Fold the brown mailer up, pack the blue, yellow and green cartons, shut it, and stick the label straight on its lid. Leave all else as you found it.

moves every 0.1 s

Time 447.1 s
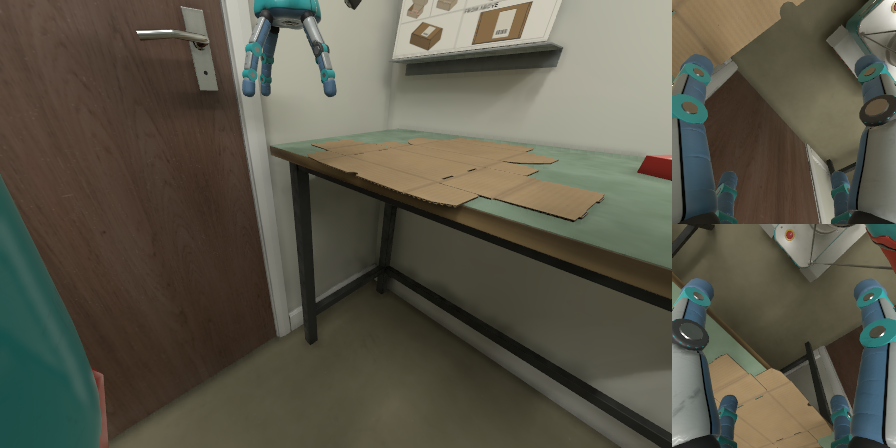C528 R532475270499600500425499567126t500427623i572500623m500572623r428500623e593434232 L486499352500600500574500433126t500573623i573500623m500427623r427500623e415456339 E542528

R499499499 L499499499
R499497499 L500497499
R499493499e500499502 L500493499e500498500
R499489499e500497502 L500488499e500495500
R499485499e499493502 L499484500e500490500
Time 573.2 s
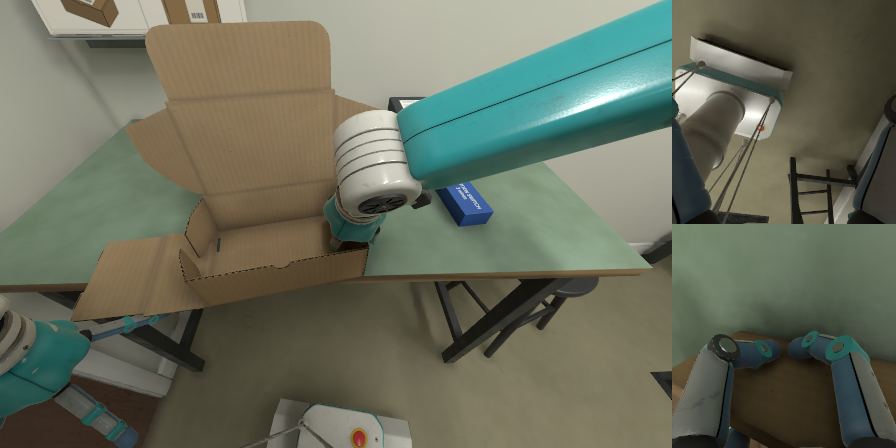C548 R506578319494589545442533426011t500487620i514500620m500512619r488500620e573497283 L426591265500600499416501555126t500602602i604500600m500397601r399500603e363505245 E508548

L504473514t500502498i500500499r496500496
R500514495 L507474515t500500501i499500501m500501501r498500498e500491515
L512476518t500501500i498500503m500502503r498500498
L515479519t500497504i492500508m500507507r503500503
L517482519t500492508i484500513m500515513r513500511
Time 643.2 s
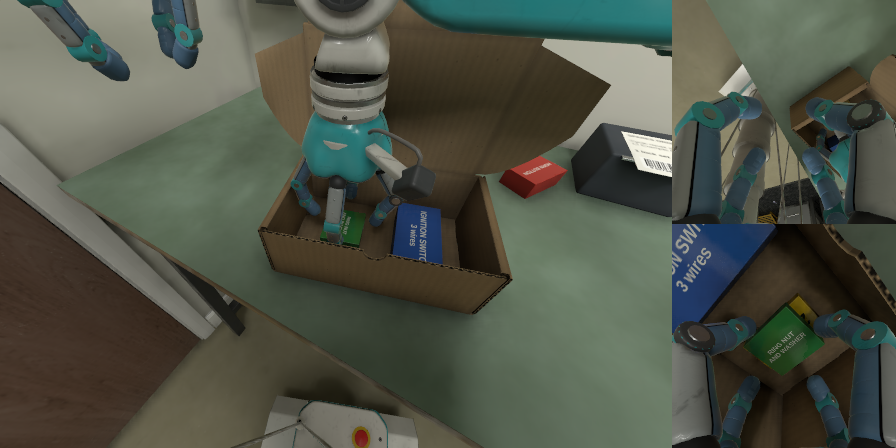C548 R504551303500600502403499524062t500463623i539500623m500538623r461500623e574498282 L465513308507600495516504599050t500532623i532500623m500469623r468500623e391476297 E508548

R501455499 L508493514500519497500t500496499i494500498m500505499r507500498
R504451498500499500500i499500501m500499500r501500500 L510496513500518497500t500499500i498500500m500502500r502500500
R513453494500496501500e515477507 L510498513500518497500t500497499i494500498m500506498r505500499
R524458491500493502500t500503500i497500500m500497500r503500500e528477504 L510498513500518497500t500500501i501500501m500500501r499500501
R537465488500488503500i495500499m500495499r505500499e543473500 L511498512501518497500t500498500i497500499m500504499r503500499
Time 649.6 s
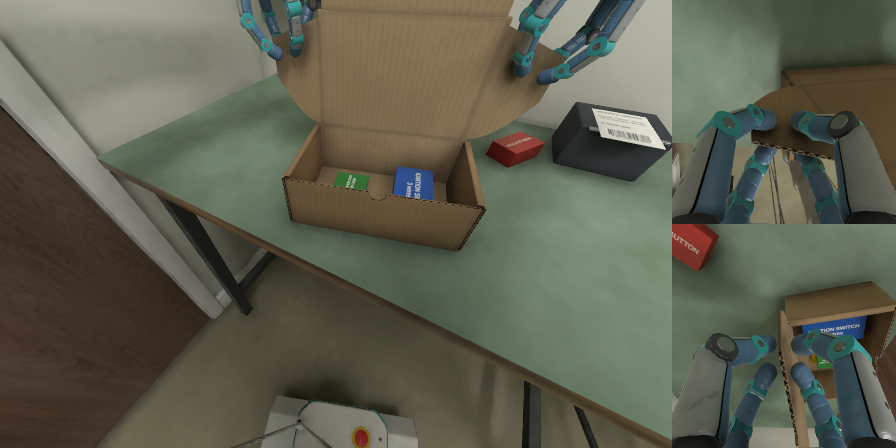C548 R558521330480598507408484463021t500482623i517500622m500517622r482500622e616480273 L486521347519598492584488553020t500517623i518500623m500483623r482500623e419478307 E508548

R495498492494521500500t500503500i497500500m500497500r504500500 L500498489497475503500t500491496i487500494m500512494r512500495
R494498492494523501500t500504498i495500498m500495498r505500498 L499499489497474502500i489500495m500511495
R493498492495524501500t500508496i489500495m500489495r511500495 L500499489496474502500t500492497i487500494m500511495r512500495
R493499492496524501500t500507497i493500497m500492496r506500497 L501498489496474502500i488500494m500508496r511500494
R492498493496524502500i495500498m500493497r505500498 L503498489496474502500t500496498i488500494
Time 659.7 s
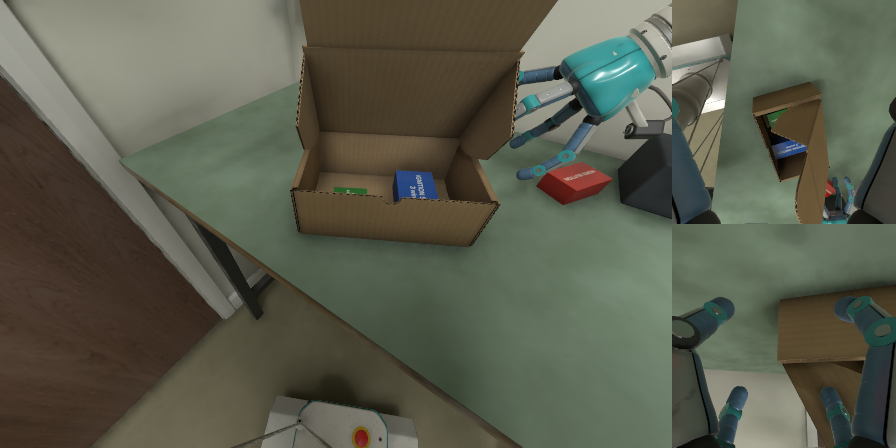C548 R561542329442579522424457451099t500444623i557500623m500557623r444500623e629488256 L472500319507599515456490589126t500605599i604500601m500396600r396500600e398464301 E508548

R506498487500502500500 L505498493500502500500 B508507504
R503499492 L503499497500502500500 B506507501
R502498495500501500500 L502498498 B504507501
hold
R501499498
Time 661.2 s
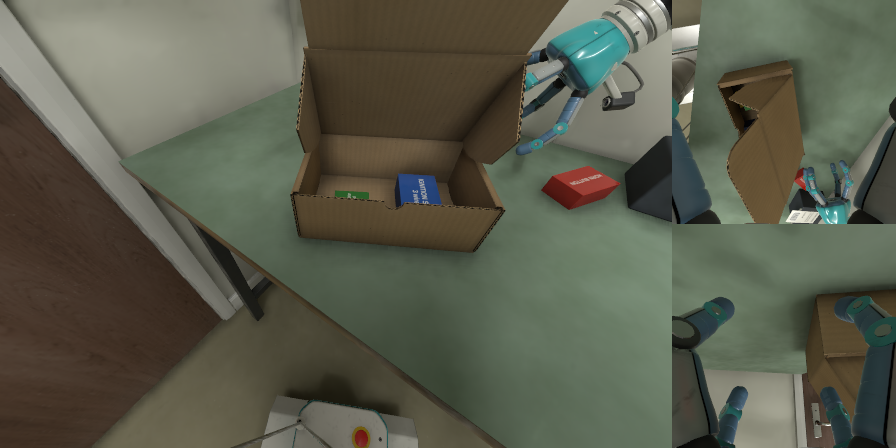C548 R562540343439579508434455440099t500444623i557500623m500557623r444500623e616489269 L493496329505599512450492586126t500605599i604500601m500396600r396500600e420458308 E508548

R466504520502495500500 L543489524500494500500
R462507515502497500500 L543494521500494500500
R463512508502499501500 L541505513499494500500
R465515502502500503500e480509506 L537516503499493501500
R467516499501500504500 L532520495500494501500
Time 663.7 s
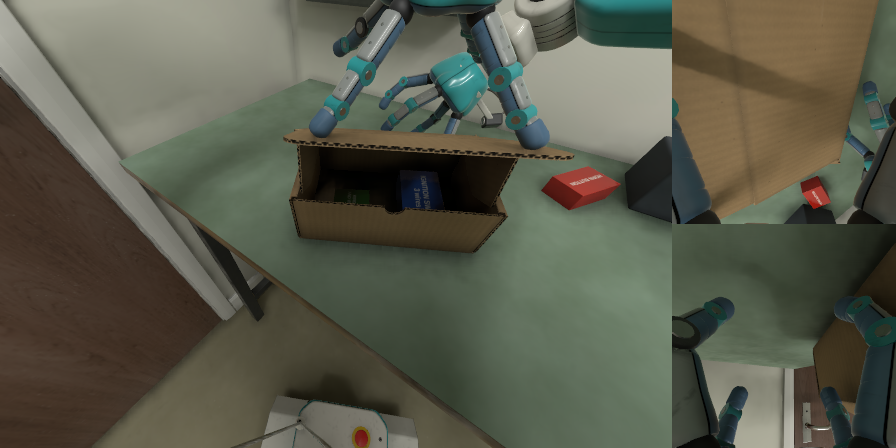C548 R529548348433574507442455432099t500444623i557500623m500557623r444500623e595496279 L520525308501599510437493577126t500605599i604500600m500396600r396500600e446473307 E508548

R496484493509490499500 Lm500497495
R495493491510489499500 Li503500495
R496502493507493499500
R498508498502497500500
R499510500 L499499498500500500500m500497495
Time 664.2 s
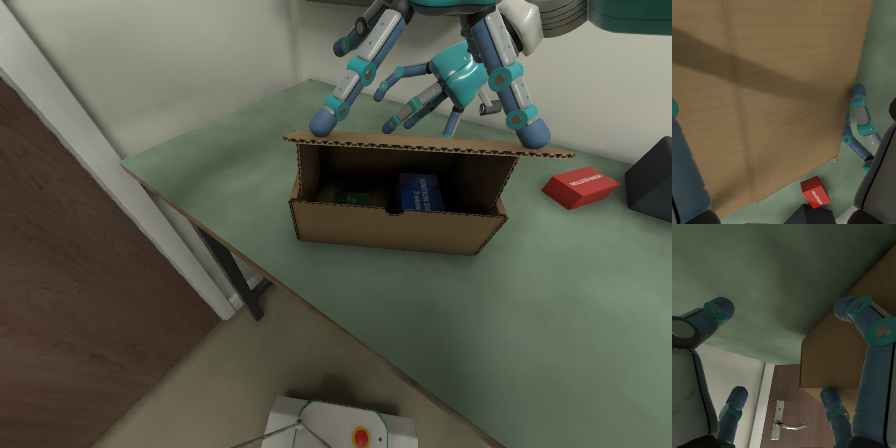C548 R527545345434574508452466419099t500444623i557500623m500557623r444500623e597496278 L520525308501599510437493577126t500605599i605500599m500395599r396500600e446473307 E508548

R500508500 L499500497498500500500
R500504499m500499501 L499503492496501501500
L499506488494501501500
L498510487494500501500i503500496
L498512490496500500500i501500499
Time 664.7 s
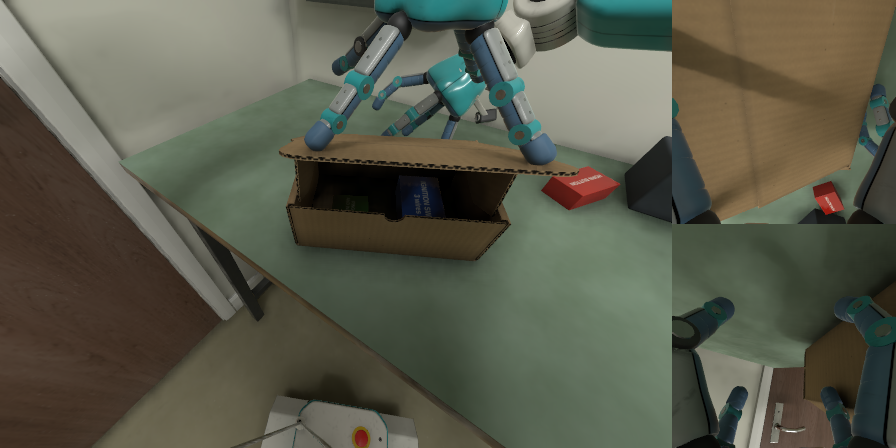C548 R527549345433574507452465419100t500444623i557500623m500557623r444500623e596497278 L519528304500600502438499578126t500605599i605500599m500395599r396500600e446475307 E508548

L499513496503500500500
L500512502510500499500i502500498
L501508506514500498500
L501503510514500498500i503500496
Rm500501499 L501500508509500499500m500497496
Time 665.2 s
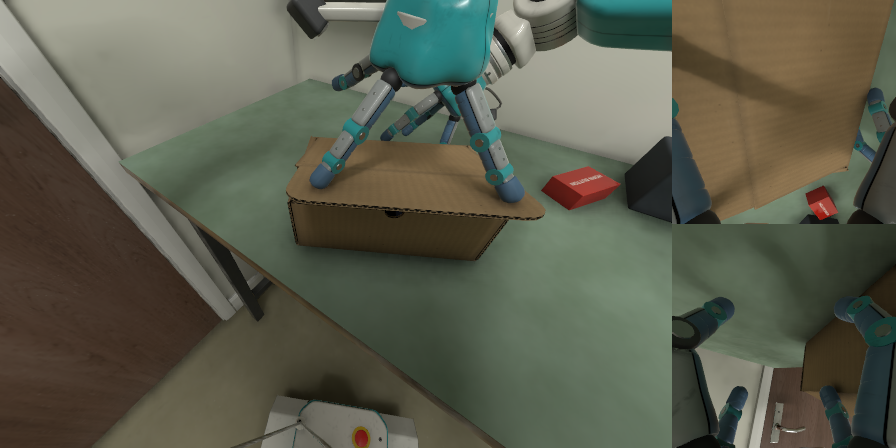C548 R527548345433574507452465419099t500444623i557500623m500556624r444500623e596497278 L519533305502599515437489577126t500605599i604500600m500395599r396500600e446477307 E508548

L500500503504500500500i503500496m500498497
R500499500
Li503500496
L500499499
R501500501499502500500 L500494501499500500500
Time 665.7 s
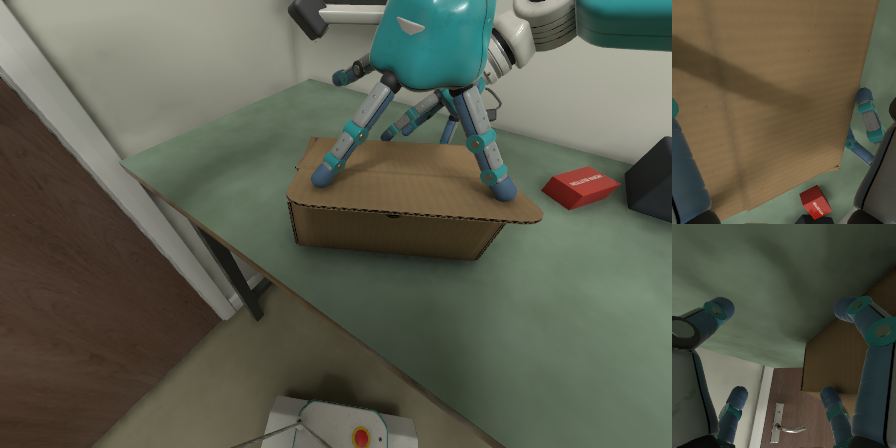C548 R527549346433574507452465419100t500444623i557500623m500557623r444500623e595497278 L519533307502598521437485577126t500605599i604500600m500395599r396500600e446476307 E508548

R502502503497504500500 L499489504497500500500i503500495
R502504502495506501500 L499482508494500501500i502500498
R502505500493507501500e498499501 L500476510492500501500i501500499m500497496
R503506497493507501500 L501473510489500501500
R503506496494507500500 L501471509487500501500m500498498
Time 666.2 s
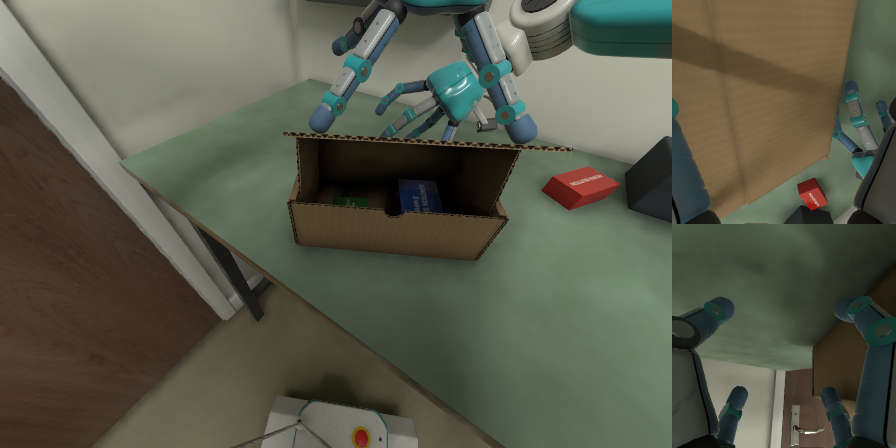C548 R528551346433574507445457429100t500444623i557500623m500557623r444500623e594497278 L519524311501600507437495578126t500605599i604500601m500395600r396500600e446472307 E508548

R502506495495506500500 L501470504487500501500m500499499
R501503496497504500500 L500470498488500501500
R501501497498502500500 L499474493491500501500
R500499498 L499479491494500501500
L499488494496500501500
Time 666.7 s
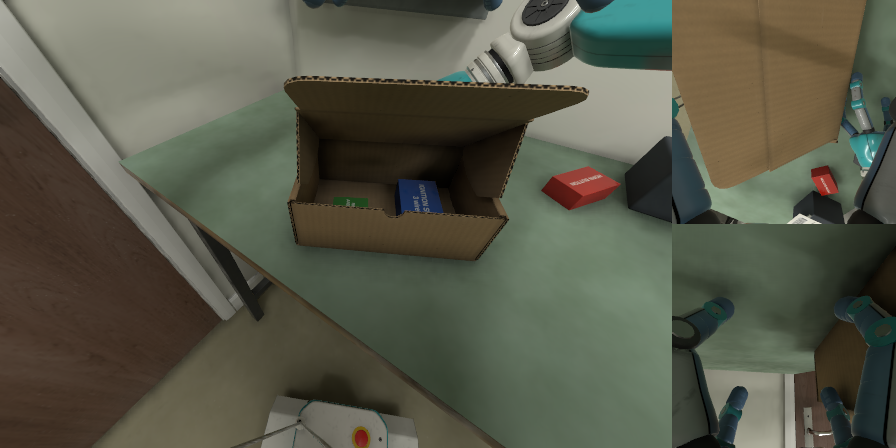C548 R529554345434575507440453435100t500444623i557500623m500557623r444500623e595499277 L519510310499599488437509577126t500605599i604500600m500396600r396500600e448466307 E508548

L500495497
L500499499500500500500
L500499499
hold
L500503495499500500500
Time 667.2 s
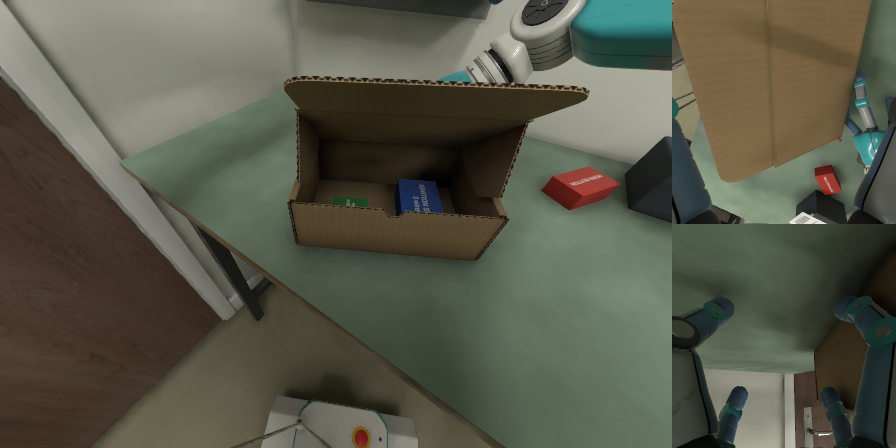C548 R529554345434575507440453435100t500444623i557500623m500557623r444500623e595499277 L519509310498599486437510577126t500605599i604500600m500396600r396500600e448466307 E508548

R500498498 L499509489497500500500
R499499497 L499518482495500500500
R499499497 L498524477493500501500
L498525480494500501500
L499524486495500501500
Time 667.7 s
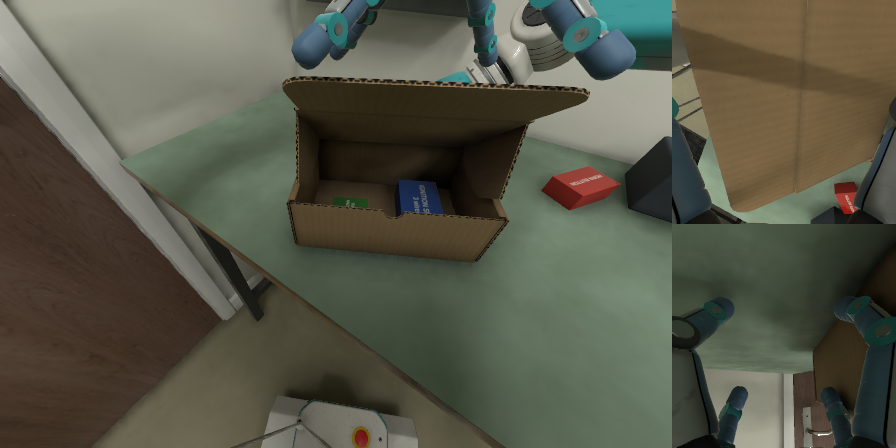C548 R529554344434575507440453435100t500444623i557500623m500557623r444500623e596499277 L518518302497597478437516576126t500605599i604500600m500396600r396500600e447474307 E508548

L500521491
L500517495500500500500
L499516495504500499500
L499516495507500499500
L499517497510499499500
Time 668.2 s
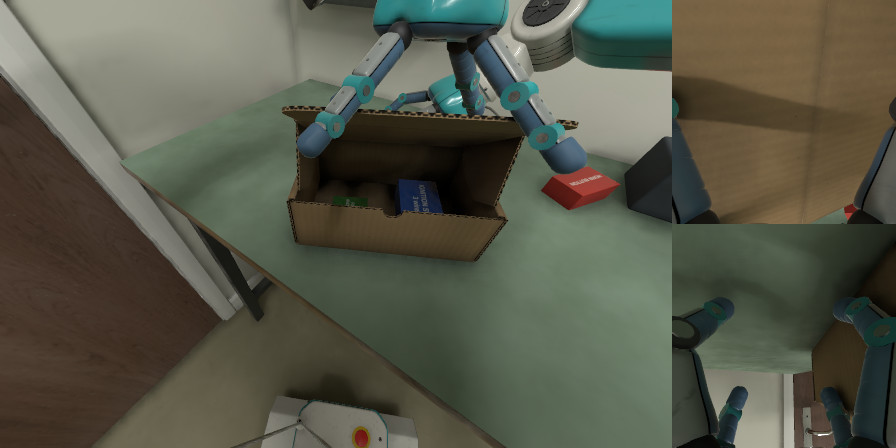C548 R529554345434575507440453435100t500444623i556500623m500557623r444500623e596499277 L518530297498598479438515577126t500605599i604500600m500396600r396500600e447479306 E508548

L499516499513499499500i502500498m500498498
L499512502513499499500i502500497m500498497
L500508504511499500500
R499500497i503500499m500502500 L500505505506499500500i503500496m500497496
Rm500503500
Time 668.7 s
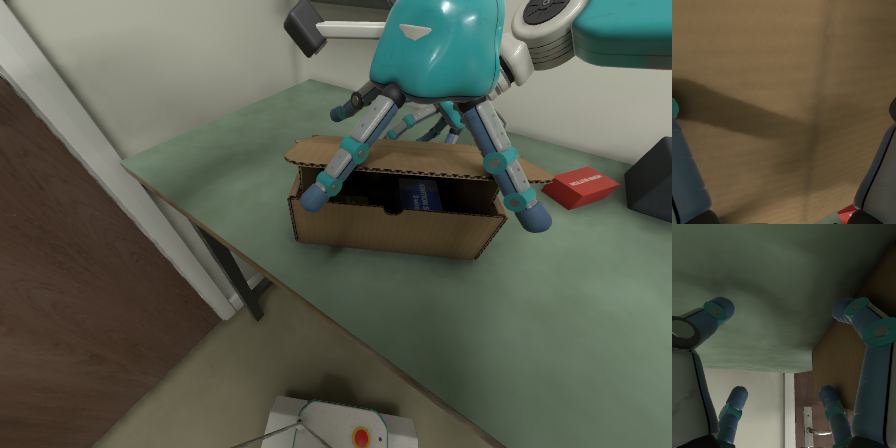C548 R529554345434574507440453435097t500444623i555500623m500555623r444500623e596499277 L519535296500600497438502579126t500605599i605500599m500395599r396500600e446480306 E508548

hold
Rm500504500
R499500496500500500500i504500500
Rm500505500 L500500507502499500500i503500496m500497496
Ri505500499 L500499509504500500500
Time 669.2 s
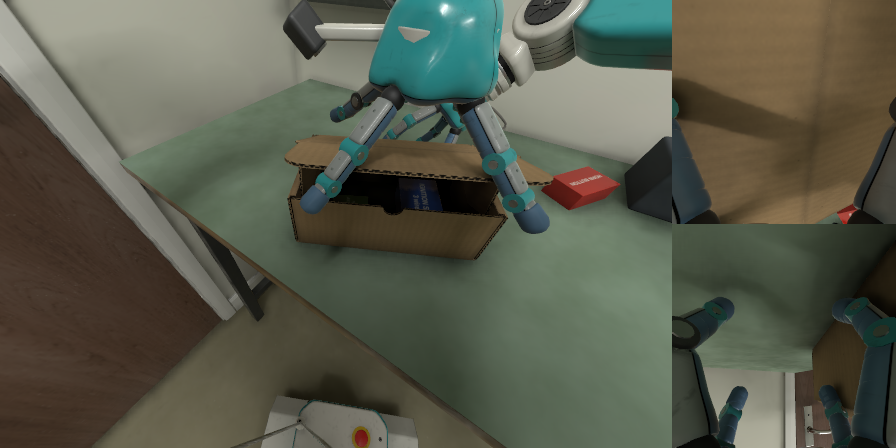C548 R529553345433574508440453435097t500444623i555500624m500555624r444500623e596499277 L519535296501600498438502579126t500605599i604500600m500396600r396500600e446480306 E508548

Rm500505499 L499498511508500500500
Rm500506499 L499499513511500500500
R498501495i505500499 L500500515513499499500
Rm500508498 L500500516515499498500i503500495m500497495
Rm500510498 L500499517516499498500
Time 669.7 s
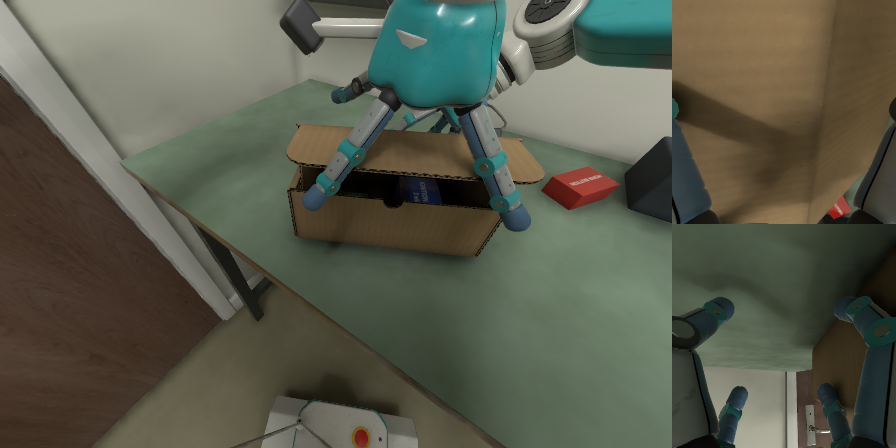C548 R529553346433574508440452436096t500444623i557500623m500553624r444500623e596499277 L519534301503598518439488579126t500605599i605500600m500395600r396500600e446477307 E508548

Rm500510498 L501498515515499499500
Rm500509498 L501498511513499499500i503500495m500497495
L500498507510499499500
Ri504500499 L500498505
L500498503502499500500
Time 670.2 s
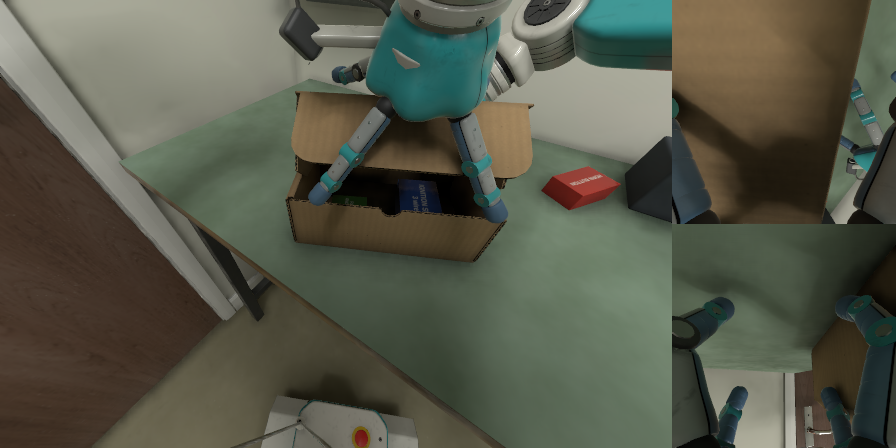C548 R529554345433574508440453436100t500444623i558500623m500558623r444500623e596499277 L519534305505593536439475575126t500605599i605500599m500395599r396500600e447475307 E508548

hold
Ri502500499
hold
Rm500505499 L499499503504500500500i503500495
Ri502500500 L499499506508500500500
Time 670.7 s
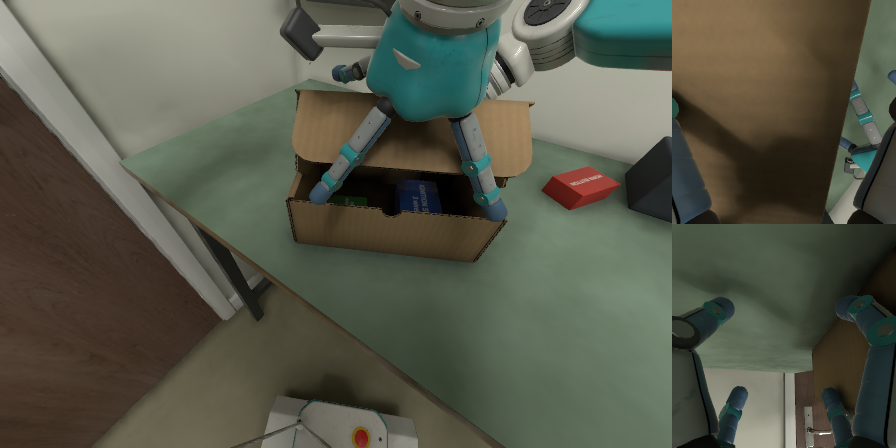C548 R529554345433574508440453436101t500444623i558500623m500558623r444500623e596499277 L519534306506593537439474574126t500605599i605500599m500395599r396500600e447475307 E508548

Ri501500500 L499500509513500499500i504500494m500496494
Rm500504499 L500500511516500498500
L500499513518500498500
Ri499500500m500503499 L501497515518499498500
Ri498500500 L501496515518499498500
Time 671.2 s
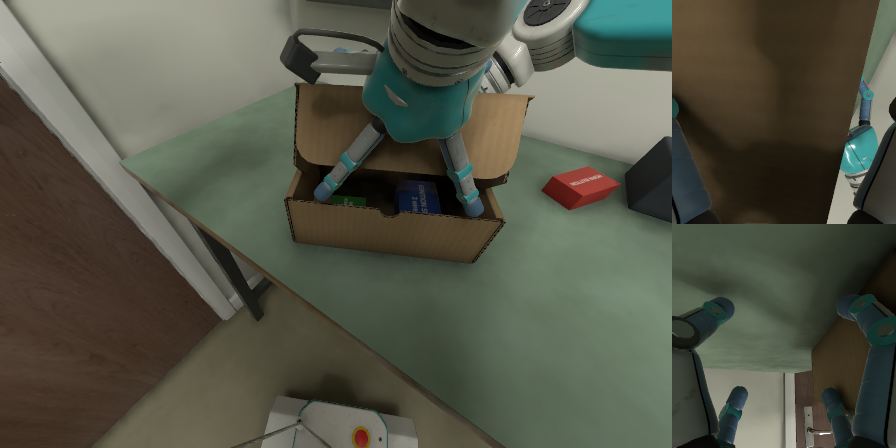C548 R529554345433574508440453436101t500444623i559500623m500558623r444500623e596499277 L520534312509578562438456564126t500605599i605500599m500395599r396500600e450474306 E508548

L501496515517500498500
Rm500503500 L501496513514500498500i501500498
L501496510511499499500
Rm500502500 L500497506507499500500
L500498502503500500500
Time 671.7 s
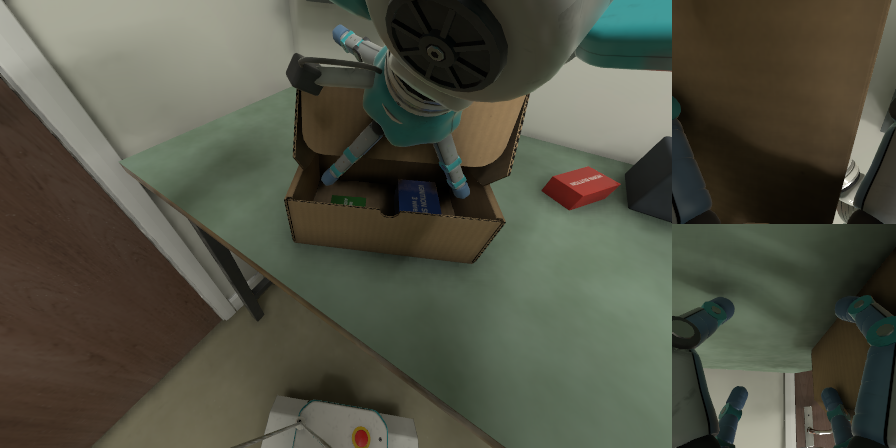C548 R529554345433574508440453436101t500444623i557500623m500558623r444500623e596499277 L520532318510562578436444553126t500605599i604500601m500395599r396500600e453474306 E508548

hold
Rm500501500 Li503500496
hold
Rm500501500 L499500495495500500500i504500495
L497501489489500501500m500496493
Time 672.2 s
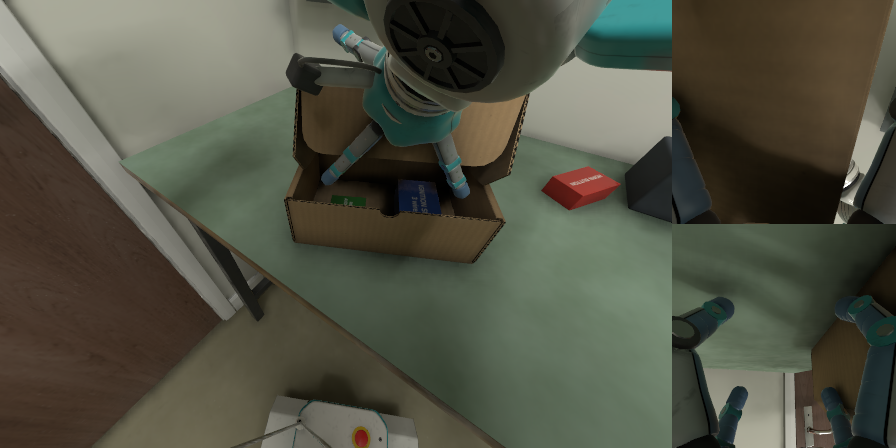C548 R529554345433574508440453436101t500444623i557500623m500558623r444500623e596499277 L521532318511562578436445553126t500605599i604500600m500395599r396500600e452474306 E508548

L496501483483500503500i502500497
Rm500500499 L496500478477501504500i502500498e492498502
L496497476474501504500m500496493e489497503
L496493477473500503500i501500499e490499502
L498488480473500503500m500497495
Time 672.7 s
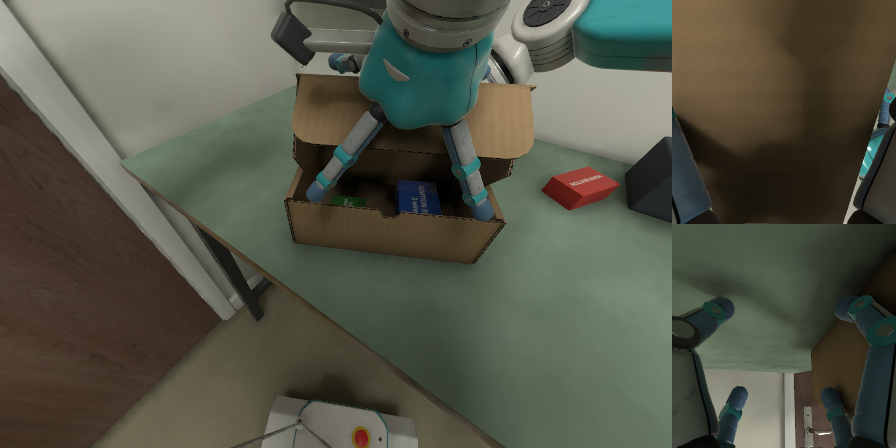C548 R529554344433574507440453436100t500444623i557500623m500557623r444500623e596499277 L518533307507588548439466572126t500605599i604500601m500395599r396500600e447474307 E508548

Rm500500501 L499482485474500504500m500499498
L500475494474500504500m500499499
L501469504475500503500
L501473509479500502500
L501482511484500502500
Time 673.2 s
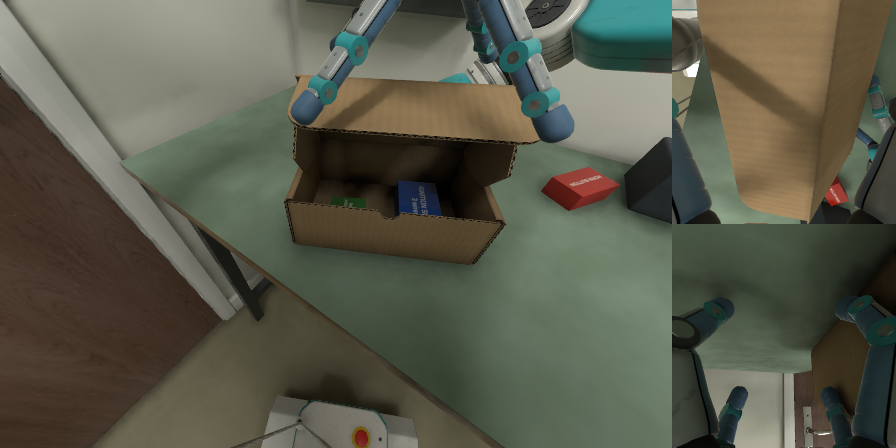C548 R529554344433574507440453435100t500444623i557500623m500557623r444500623e596499277 L518521304500600498440502580126t500605599i604500600m500396601r396500600e445471308 E508548

L501490508491500501500
Lm500499498
hold
Rm500499500
hold
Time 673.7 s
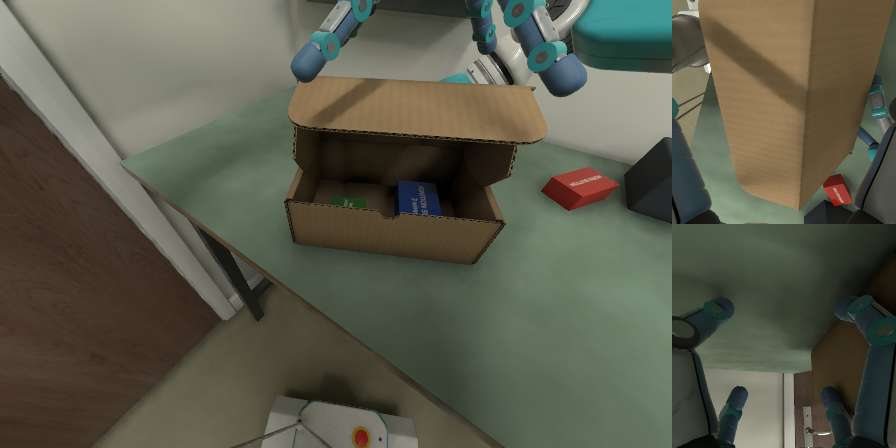C548 R529554344434574507440453435100t500444623i557500623m500557623r444500623e596499277 L518519306499599490440508580126t500605599i604500600m500397602r396500600e446471308 E508548

hold
hold
L499499500500500501500
hold
L500499499
hold
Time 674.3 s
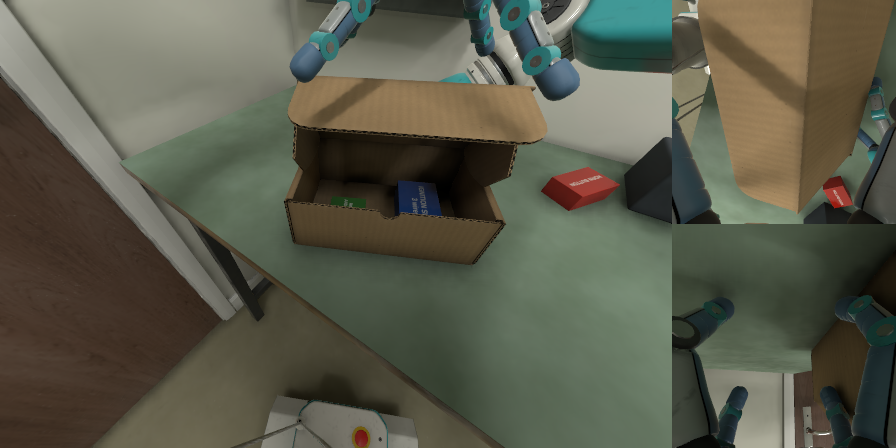C548 R529554344434574507440453435099t500444623i557500623m500556623r444500623e596499277 L518519306498599490440507580126t500605599i604500600m500398603r396500600e446470308 E508548

hold
Lt500499501i501500499m500497497r499500499
Lt500494508i495500506m500503504r505500506
Lt500483516i484500515m500514513r516500515
Lt500475520i474500520m500526519r526500520
Lt500474517i473500518m500526517r527500518
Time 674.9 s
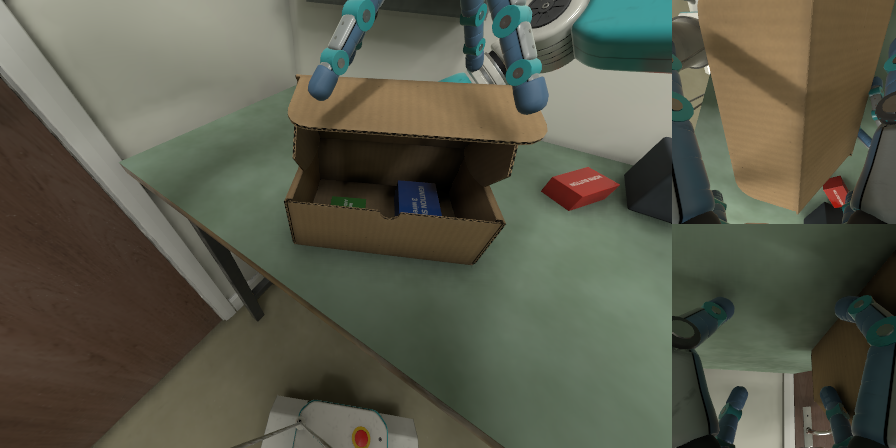C548 R529554344434574507440453435099t500444623i557500623m500556623r444500623e596499277 L518519306498599490440507580126t500586616i587500616m500414616r413500616e446470308 E508548

hold
hold
hold
hold
Re502504501 L496497499501500500500t500499500i498500500m500502500r502500500
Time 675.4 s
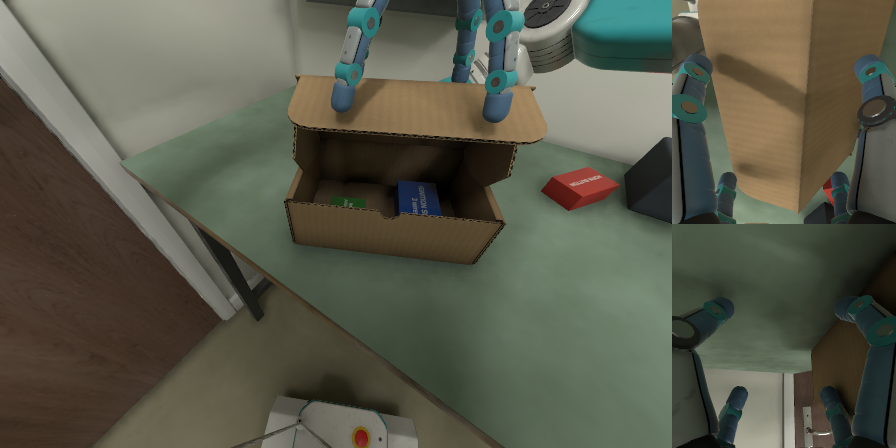C548 R529554344434574507440453435099t500444623i557500623m500556623r444500623e596499277 L518519306498599490440507580126t500573623i573500623m500427623r427500623e446470308 E508548

L491496500t500497500i497500500m500504500r503500500
L484493500502500499500t500495502i492500503m500508503r508500503
Rm500501500 L478490500504500499500t500498500i497500500m500504500r503500500
L475490500505500500500t500496501i493500502m500508502r507500502
L474490500505500500500t500489502i482500503m500518503r518500503
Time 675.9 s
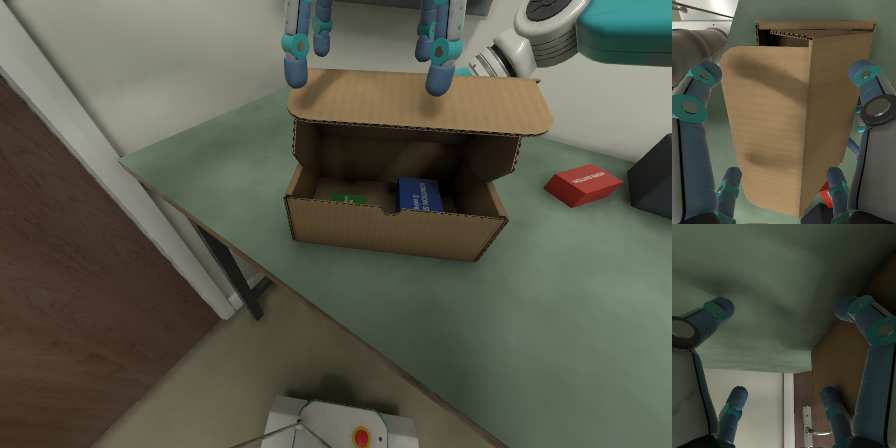C548 R529553344434574507440453435100t500444623i557500623m500557623r444500623e597498277 L508514307499600497440502580119t500567624i566500625m500435624r434500625e437468309 E508548

L474491500504500499500t500497499i498500499m500501499r502500499
L473492499t500499498i501500498m500500498r499500498
L472495498501500500500t500501498i505500497r495500497
L472498497501500501500t500498500i498500500m500503500r502500500
L472499496t500486502i479500501m500520501r520500501
